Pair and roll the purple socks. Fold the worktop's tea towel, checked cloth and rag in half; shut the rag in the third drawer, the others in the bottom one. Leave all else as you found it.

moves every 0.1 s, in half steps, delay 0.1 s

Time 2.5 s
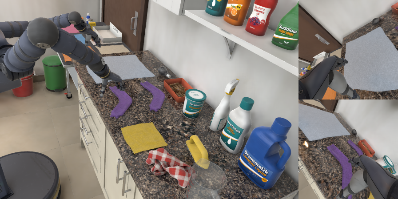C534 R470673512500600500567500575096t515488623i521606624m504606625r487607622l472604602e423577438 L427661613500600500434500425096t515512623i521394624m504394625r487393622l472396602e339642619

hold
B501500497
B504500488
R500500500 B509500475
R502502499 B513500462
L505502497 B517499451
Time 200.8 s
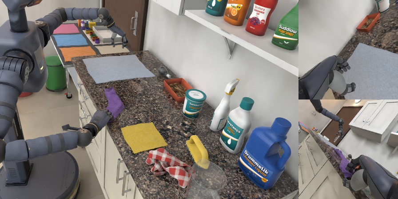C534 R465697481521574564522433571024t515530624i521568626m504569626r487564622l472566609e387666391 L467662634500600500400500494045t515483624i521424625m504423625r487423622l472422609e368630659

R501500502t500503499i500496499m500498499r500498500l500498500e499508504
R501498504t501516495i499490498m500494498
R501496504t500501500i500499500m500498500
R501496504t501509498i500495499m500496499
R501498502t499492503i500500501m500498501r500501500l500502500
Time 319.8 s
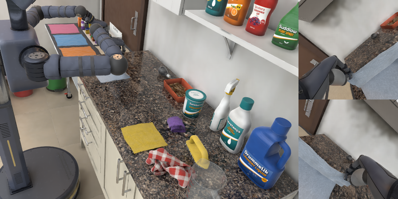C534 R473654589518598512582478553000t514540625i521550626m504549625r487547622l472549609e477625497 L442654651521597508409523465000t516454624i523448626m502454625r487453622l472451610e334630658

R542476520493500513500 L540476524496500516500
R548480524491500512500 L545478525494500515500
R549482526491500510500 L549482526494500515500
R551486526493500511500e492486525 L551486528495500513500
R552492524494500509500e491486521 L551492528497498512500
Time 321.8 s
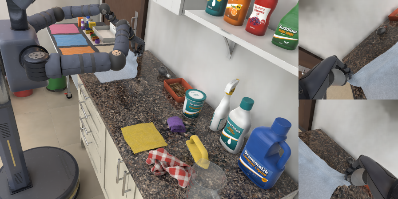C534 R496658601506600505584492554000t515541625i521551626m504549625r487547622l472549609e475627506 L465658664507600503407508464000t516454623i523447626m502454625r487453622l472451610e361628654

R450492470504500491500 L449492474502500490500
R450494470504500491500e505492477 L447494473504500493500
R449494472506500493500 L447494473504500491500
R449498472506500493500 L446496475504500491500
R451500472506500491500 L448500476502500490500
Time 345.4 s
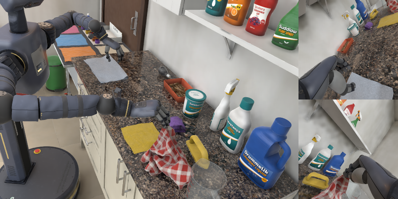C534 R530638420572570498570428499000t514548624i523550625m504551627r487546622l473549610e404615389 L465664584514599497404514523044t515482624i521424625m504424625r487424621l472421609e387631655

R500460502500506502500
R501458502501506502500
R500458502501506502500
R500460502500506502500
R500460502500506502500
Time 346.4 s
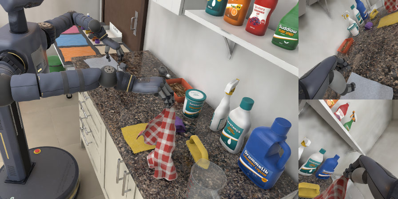C534 R529616421569572492572431492000t514548624i523550625m504551627r487546622l473549610e405604393 L465664584514599497404514523044t515482624i521424625m504424625r487424621l472421609e387632655

R497460503501506502500e504482509
R497460503500504502500
R499458504500504502500
R499458504
R497460505500504500500
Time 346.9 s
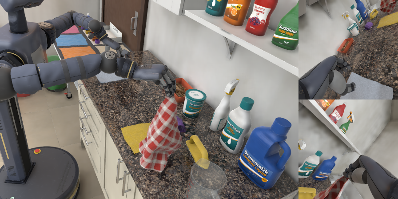C534 R529607422567574490573432489000t514548624i523549625m504551627r487546622l473549610e406600396 L465664584514599497404514523044t515482624i521424625m504424625r487424621l472421609e387631655

R497460505500504500500
R497460503500504502500
R497458505500504502500
R496458507500504500500e501474515
R497464505
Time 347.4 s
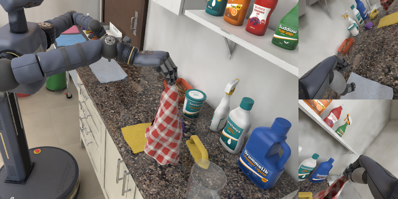C534 R528595423566574487573433486000t514548624i523549625m504551627r487546622l473549610e407594399 L465664584514599497404514523044t515482624i521424625m504424625r487424621l472421609e387631655

R499476504500502500500
R500492500
hold
hold
hold
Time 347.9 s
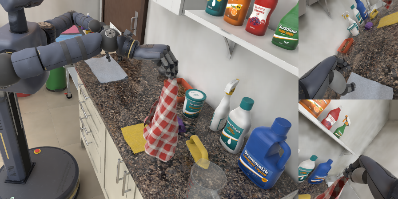C534 R528592424565574487573433485000t514548624i523549625m504551627r487546622l473549610e407592400 L465664584514599497404514523044t515482624i521424625m504424625r487424621l472421609e387631655

hold
hold
hold
hold
hold
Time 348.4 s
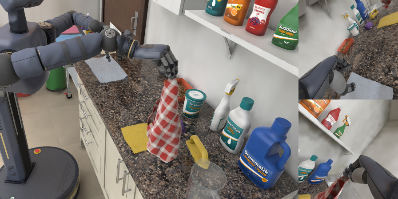C534 R528592424566574487573433485000t514548624i523549625m504551627r487546622l473549610e407592400 L465664584514599497404514523044t515482624i521424625m504424625r487424621l472421609e387631655

hold
hold
hold
hold
hold
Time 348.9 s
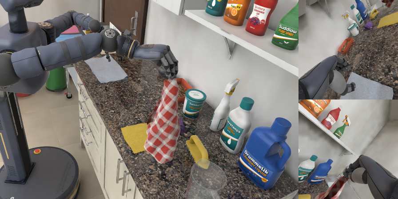C534 R528592424566574487573433485000t514548624i523549625m504551627r487546622l473549610e407592400 L465664584514599497404514523044t515482624i521424625m504424625r487424621l472421609e387631655

hold
hold
hold
hold
hold
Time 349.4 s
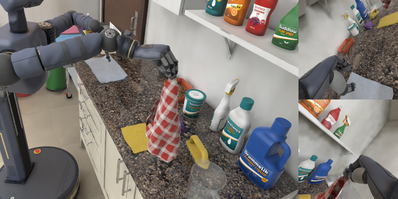C534 R528592424566574487573433485000t514548624i523549625m504551627r487546622l473549610e407592400 L465664584514599497404514523044t515482624i521424625m504424625r487424621l472421609e387631655

hold
hold
hold
hold
hold
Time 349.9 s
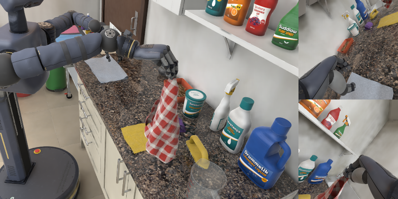C534 R528592424566574487573433485000t514548624i523549625m504551627r487546622l473549610e407592400 L465664584514599497404514523044t515482624i521424625m504424625r487424621l472421609e387631655

hold
hold
hold
hold
hold
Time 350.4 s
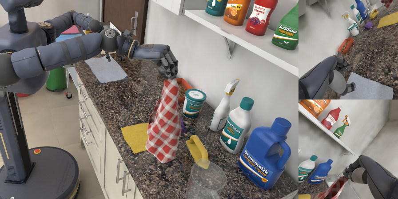C534 R528592424566574487573433485000t514548624i523549625m504551627r487546622l473549610e407592400 L465664584514599497404514523044t515482624i521424625m504424625r487424621l472421609e387631655

hold
hold
hold
hold
hold
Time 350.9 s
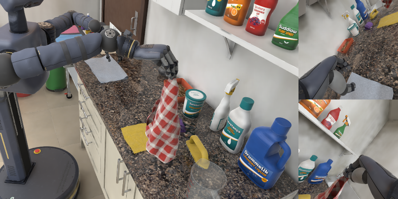C534 R528592424566574487573433485000t514548624i523549625m504551627r487546622l473549610e407592400 L465664584514599497404514523044t515482624i521424625m504424625r487424621l472421609e387631655

hold
hold
hold
hold
hold
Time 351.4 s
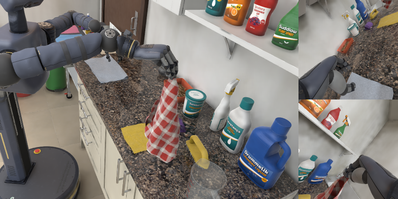C534 R528592424566574487573433485000t514548624i523549625m504551627r487546622l473549610e407592400 L465664584514599497404514523044t515482624i521424625m504424625r487424621l472421609e387631655

hold
R491500522500498500500
R481500547
R478498559500496500500
R478498559e498486510
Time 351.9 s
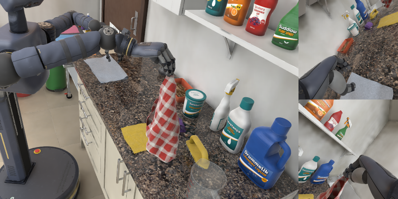C534 R525592430566574487573433486000t514548624i523549625m504551627r487546622l473549610e407592401 L465664584514599497404514523044t515482624i521424625m504424625r487424621l472421609e387631655

R479498555500498500500e497484512
R479500555500496500500e500486510
R479500553
R479500553500496500500
R479500553
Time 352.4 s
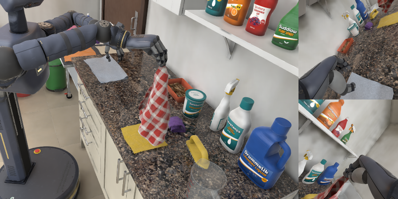C534 R519592446566574490573433489000t514548624i523549625m504551627r487546622l473549610e407588404 L465664584514599497404514523044t515482624i521424625m504424625r487424621l472421609e387631655

R481500553500496500500
R482500551e505484515
R482500549500496502500e502482517
R480498549502496500500e504484517
R480500549502496500500
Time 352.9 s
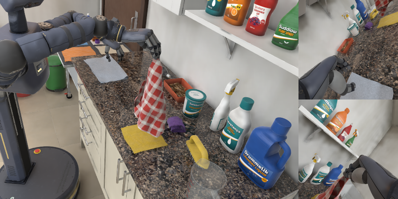C534 R515592459566574491574433491000t514548624i523549625m504551627r487546622l473549610e408585407 L465664584514599497404514523044t515482624i521424625m504424625r487424621l472421609e387631655

R482500549500496500500
R483500547
R483500547500496500500
R483500547500496500500e506484520
R483500545500496500500e505482522
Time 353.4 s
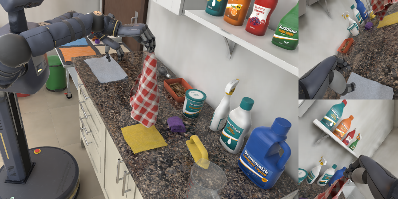C534 R510592472567574494574433493000t514548624i523549625m504551627r487546622l473549610e410582411 L465664584514599497404514523044t515482624i521424625m504424625r487424621l472421609e387631655

R483500545500496500500e505484522
R483502545500496500500
R483502545500496500500
R486502544500496500500
R486502544500496500500
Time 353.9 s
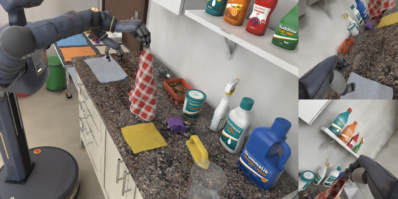C534 R506592484567574496574433496000t514548624i523549625m504551627r487546622l473549610e412578417 L465664584514599497404514523044t515482624i521424625m504424625r487424621l472421609e387631655

R484502543500496500500
R484502543500496500500e504484526
R484500543500496500500e502484527
R484500543500496500500e504488526
R486502542500496500500e509490525
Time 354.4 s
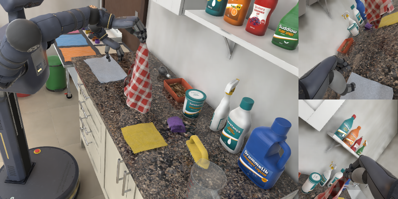C534 R501593497567574499574433499000t514548624i523549625m504551627r487546622l473549610e415574425 L465664584514599497404514523044t515482624i521424625m504424625r487424621l472421609e387632655

R486502540500496500500e509490525
R486504540500496502500e507490524
R486504540500496502500e507492524
R486502540500494500500e507492524
R486502540e505494524
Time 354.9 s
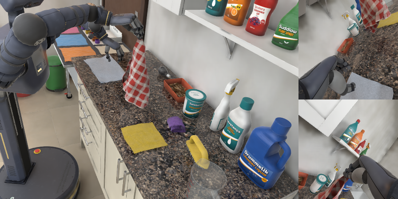C534 R498594508567575501574433502000t514548624i523549625m504551627r487546622l473549610e417571432 L465664584514599497404514523044t515482624i521424625m504424625r487424621l472421609e387631655

R487502538500496500500e507494524
R487502538500496500500e507494524
R487502536500496500500e505494524
R488502534500496500500e503494521
R493500521
